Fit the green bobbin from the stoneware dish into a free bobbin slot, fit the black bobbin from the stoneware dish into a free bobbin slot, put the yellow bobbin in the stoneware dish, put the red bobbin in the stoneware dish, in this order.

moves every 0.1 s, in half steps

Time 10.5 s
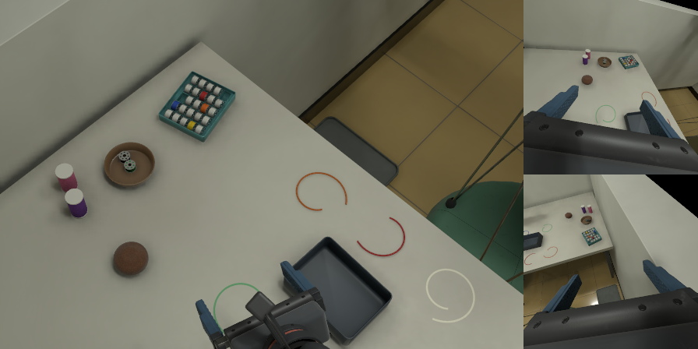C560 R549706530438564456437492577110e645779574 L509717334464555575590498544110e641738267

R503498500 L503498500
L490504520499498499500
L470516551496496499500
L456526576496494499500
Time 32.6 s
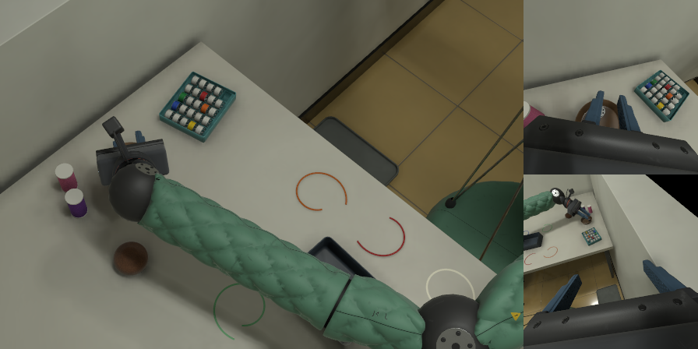C560 R549706530438564455437493577110e644778574 L458770422478556580596500526025e585735322

L486512480500484500500
L495508490
L501502496
hold
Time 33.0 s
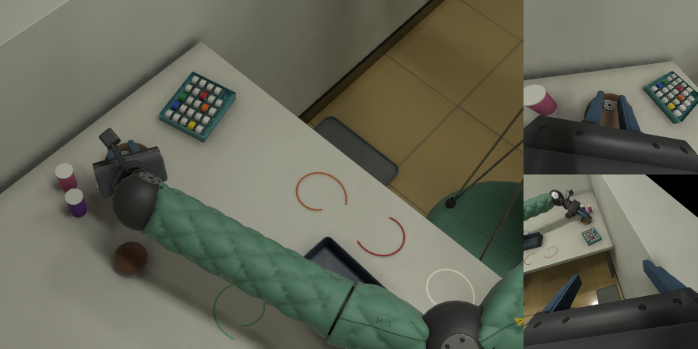C560 R549706530438564455437493577110e644778574 L456772419473556578594500533025e586736321

hold
L504506498e494500513
L507518498e498506514
L506520500e500510518
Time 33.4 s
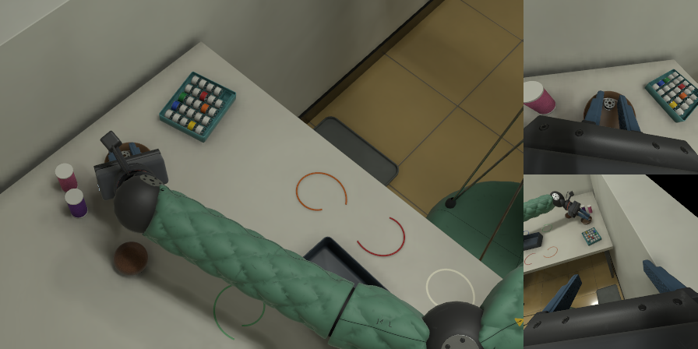C560 R549706530438564455437493577110e644778574 L457774419473556578594500533025e586737321

L503514500e496510523
L503510500e497508519
L504508498e495504517
hold
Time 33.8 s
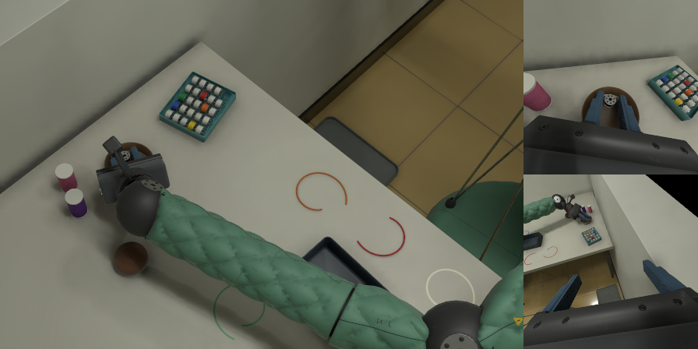C560 R549706530438564455437493577110e644778574 L457778419473556578594500533025e587738322

hold
L501496499
L501496499500500500492
hold
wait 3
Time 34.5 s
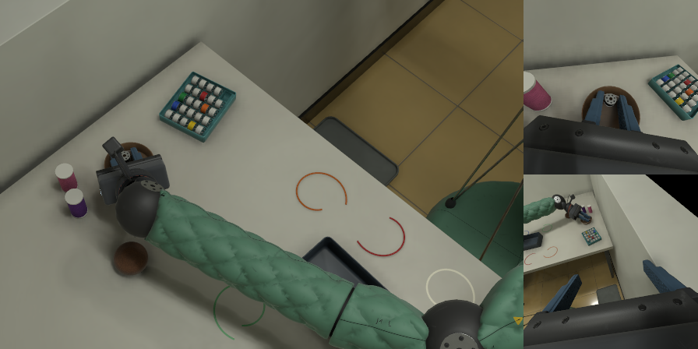C560 R549706530438564455437493577110e645778574 L457778419473556578594500533025e586738322

hold
hold
hold
L503496500501500501497
hold
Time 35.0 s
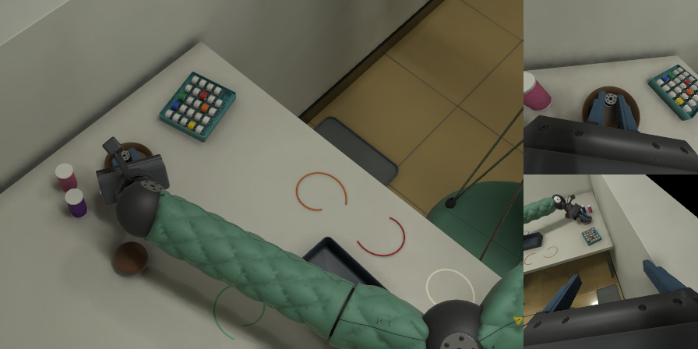C560 R549706530438564455437493577110e645778574 L457778419473556578594500533019e587738322

hold
hold
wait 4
L503478500492504503500
L503460500485510508500
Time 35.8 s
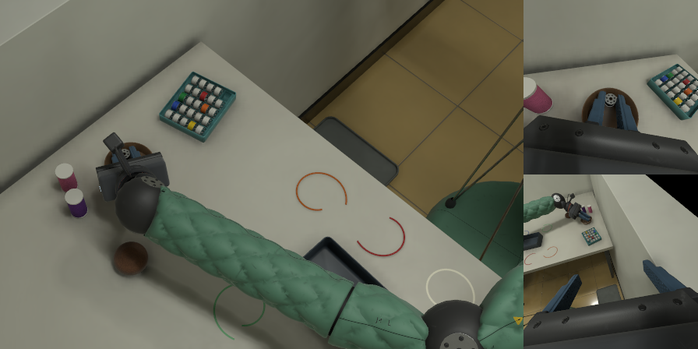C560 R549706530438565455437493577110e645778574 L457775419473558577595503531019e586737322

L508462497481516510500
L515476495477520511500
L520488496475522513500
L521492495475522513500
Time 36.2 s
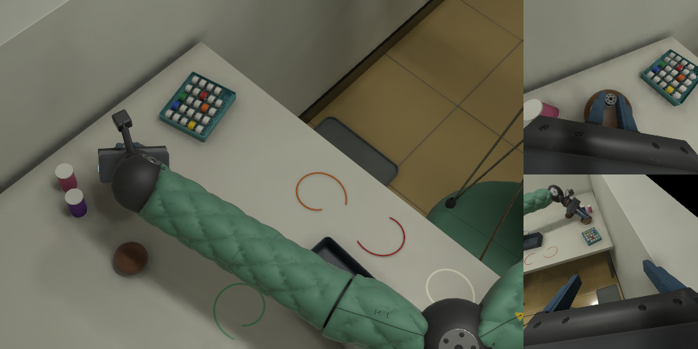C560 R549706530438564455437493577110e645778574 L460771419479569569598516514019e583729320

L524496494474522514500
L524496494474522514500
L524496497474522514500e482466502
L524496494472522513500e482464502
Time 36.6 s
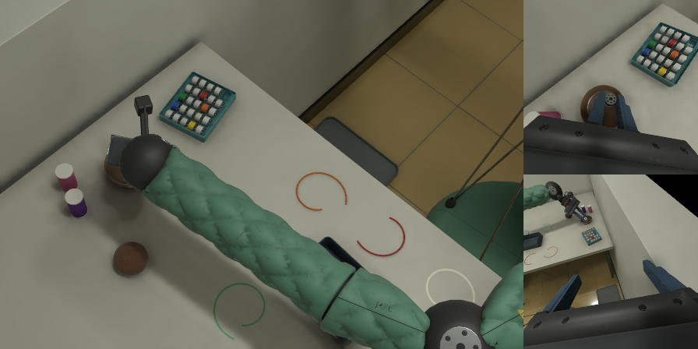C560 R549706530438564455437493577110e645778574 L464771418481580557596528494019e581723317

L522496493472522513500
L524498494472522513500
L522498496474522514500
L522498496474522514500
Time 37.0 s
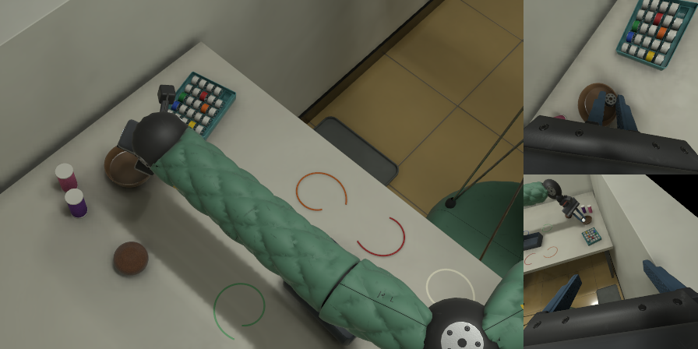C560 R549706530438564455437493577110e644778574 L469772417480588543590534471019e579716315

L524500494472522513500
L524500494472522513500
L522498496474522514500
L522500496474522514500
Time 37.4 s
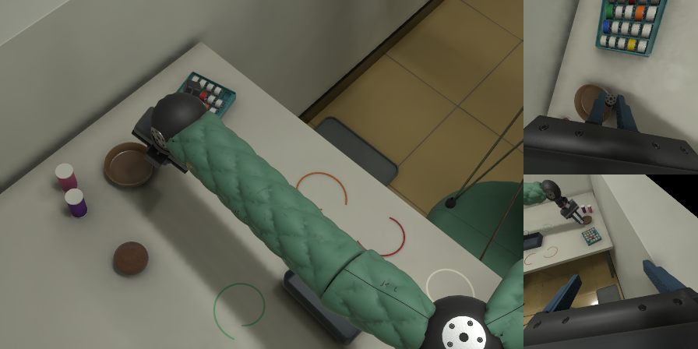C560 R549706530438564455437493577110e644778574 L474773416477593528579535450019e578711314

L522500496474522514500e488474508
L524502494472522513500
L524504494472522513500
L522504496472522513500
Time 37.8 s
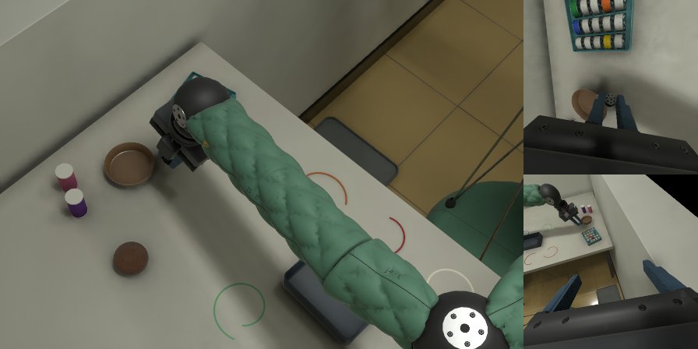C560 R549706530438564455437493577110e644778574 L478774415470595513566530431019e577705313

L522504496474522514500
L522502496474522514500
L524504494472522513500
L524504494472522513500e489478512
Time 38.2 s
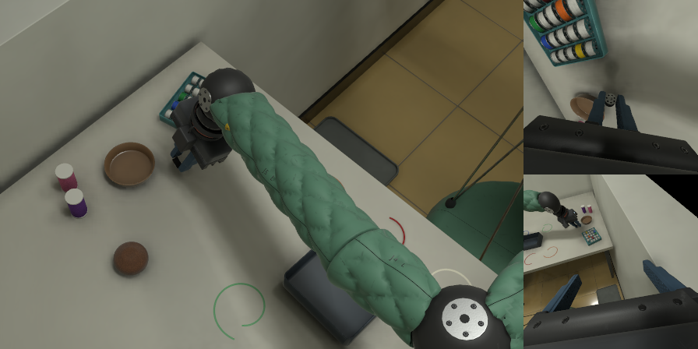C560 R549706530438564455437493577110e644778574 L483776414461592499550520416019e576700313

L520504496474520514500e489476512
L517504496475520513500
L514508496477520511500
L508510497481516510500
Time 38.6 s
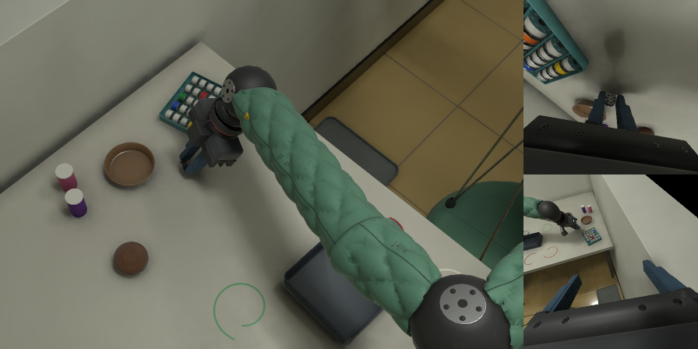C560 R549706530438564455437493577110e644778574 L486778414452587490534508406019e574695314

L506512500481516510500
L504510498484514509500
L501504499489508506500
hold
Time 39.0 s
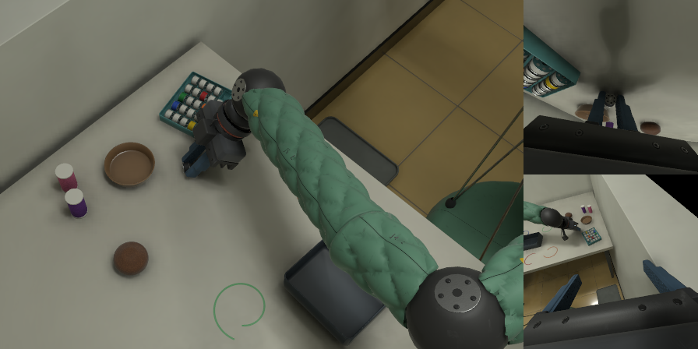C560 R549706530438564455437493577110e644778574 L486780414446583485527500404019e573694316

L501498499
hold
L501498499500500500507
hold
hold
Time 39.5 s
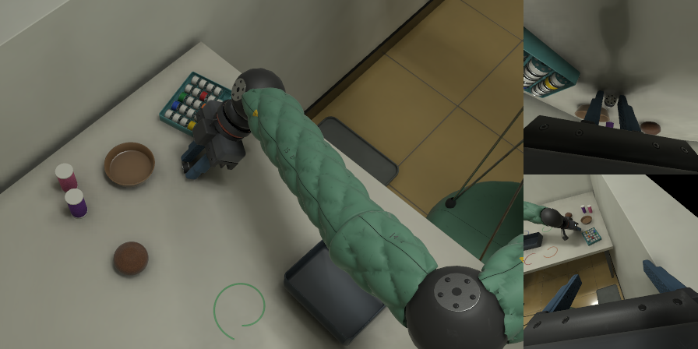C560 R549706530438564455437493577110e644778574 L486780414446583485526500404026e573694316

hold
hold
L504496498
hold
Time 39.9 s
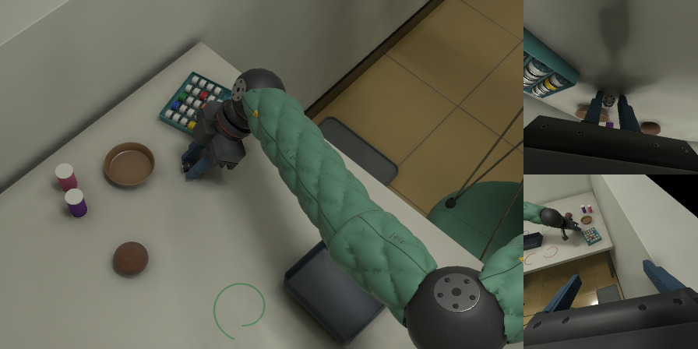C560 R549706530438564455437493577110e644778574 L486780414446583485526500404026e573694316

hold
hold
L501478499508494497500
L503462500515488492500e502496494
L501468499519484490500e504498493
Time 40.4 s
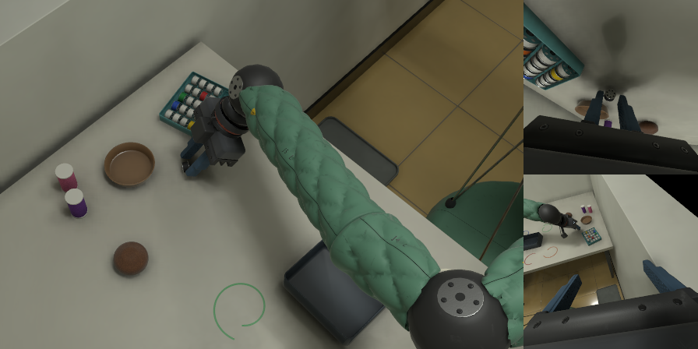C560 R549706530438564455437493577110e644778574 L486776414449585487531504405026e573693315

L501480499522482487500
L501488499525480484500
L500488500527478484500
L501490499526478486500
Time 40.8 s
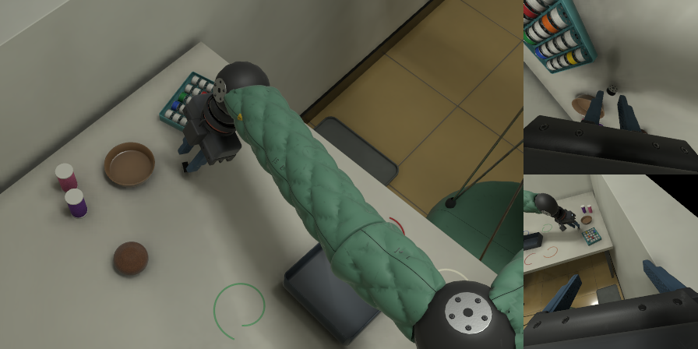C560 R549706530438564455437493577110e644778574 L486773414459591495544515411026e575696312

L501490499526478486500
L501492501529478486500
L501494501529478486500
L501494499526478486500e508524497
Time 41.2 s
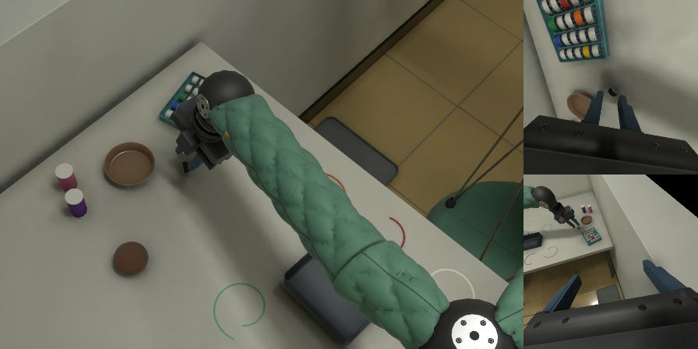C560 R549706530438564455437493577110e644778574 L485772414469595509561527425026e578702309

L501494499526480486500
L500494500526480486500
L501496499526478486500
L501496499527478484500
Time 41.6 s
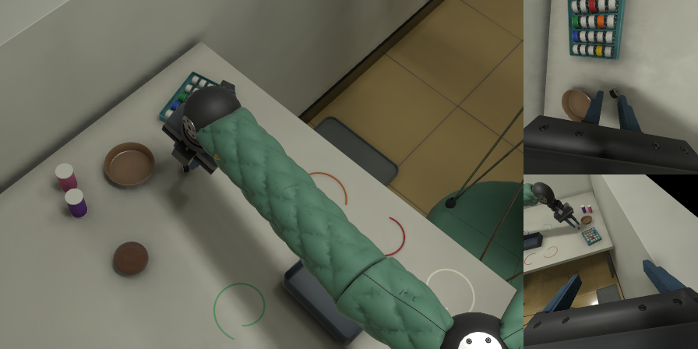C560 R549706530438564455437493577110e645778574 L485771414478595523575532442026e581707306

L501494501527478484500
L501494501527478484500
L501494499528478487500
L501496499528478487500
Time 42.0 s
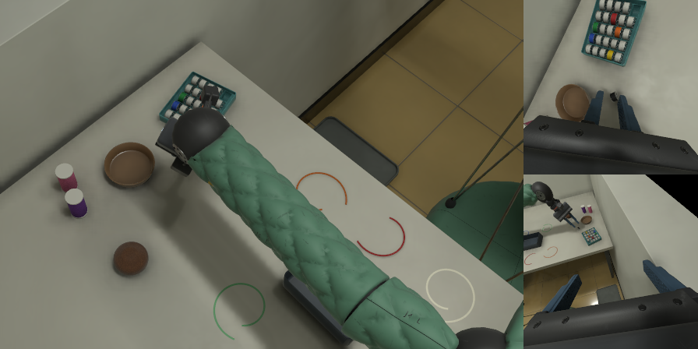C560 R549706530438564455437493577110e644778574 L485771414484590541588532466026e585715304

L503496500526478486500e511530499
L501496501527478484500
L500494500527478484500
L501496499526478486500
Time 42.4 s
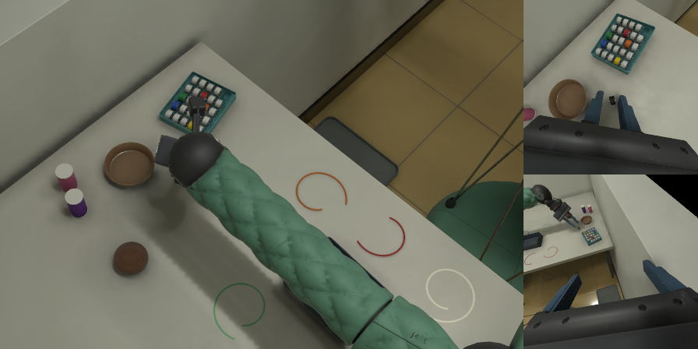C560 R549706530438564455437493577110e644778574 L485770415486582556596526487026e589721302

L501494499528478487500
L500494500528478487500
L501496501527478484500
L501498501526478486500
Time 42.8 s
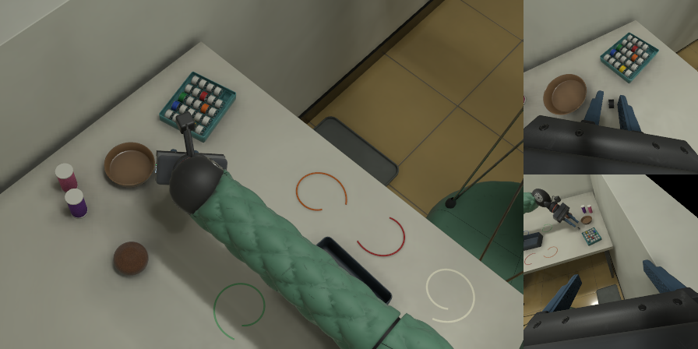C560 R549706530438564455437493577110e644778574 L484770415484571569599515508026e594729300

L503500500526478486500
L503504500526480486500
L501506499523482489500e516532506
L503504497514490494500
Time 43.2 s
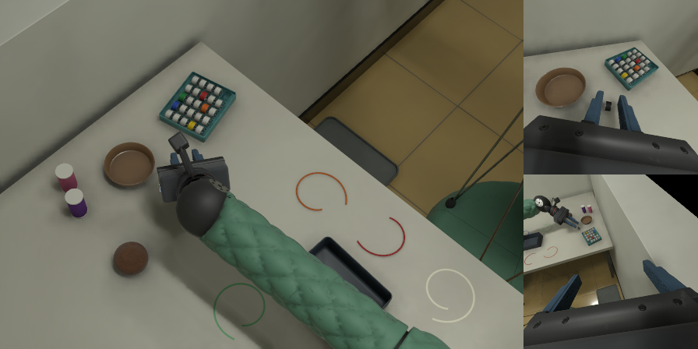C560 R549706530438564455437493577110e644778574 L484771415480560577597502523026e600737299

hold
L503498500
hold
hold
hold
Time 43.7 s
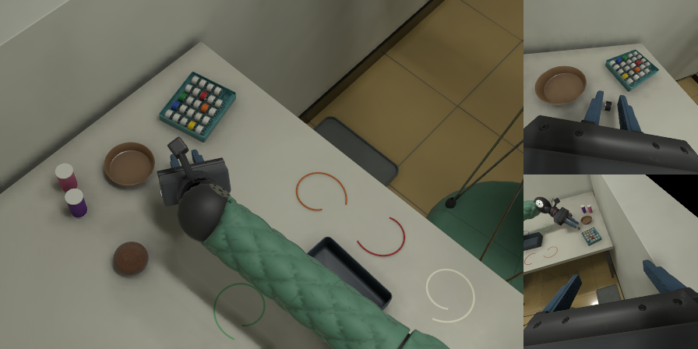C560 R549706530438564455437493577110e644778574 L484772415479558579597500526026e600737299

L503504500500496500500
L503512503500492500500
L501512501
L500510500
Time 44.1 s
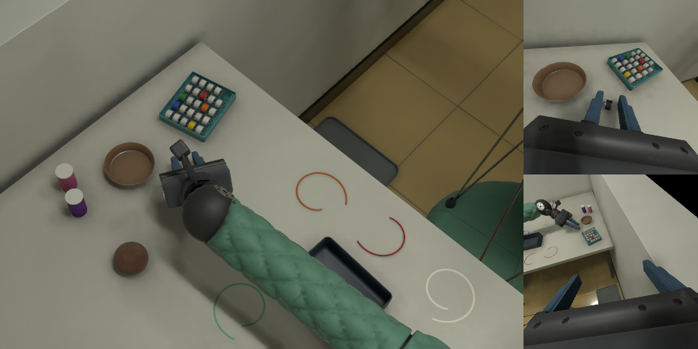C560 R549706530438564455437493577110e644778574 L484774415476558578596500529026e601738299

hold
hold
L504496498501500501482
hold
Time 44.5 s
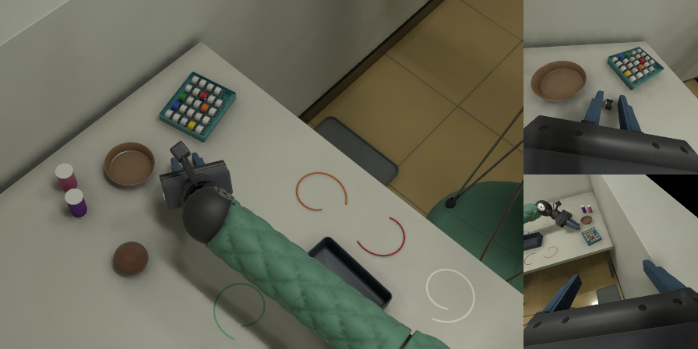C560 R549706530438564455437493577110e644778574 L484775415476557578596500529026e601739299

L501496499
hold
hold
hold
L503476500
